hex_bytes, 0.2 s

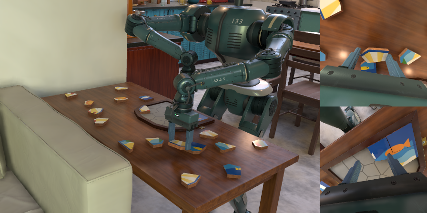R 140 549 1494, 0 100 0, 40 0 -92, 70. L 93 545 1100, -1 100 1, -69 -1 72, 67. Base. Camera 605, 2 35 93, 100 -5 0

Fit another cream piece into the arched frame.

7426938087FE7FDC515E270E92D7CA7FE8097CF70C800800800
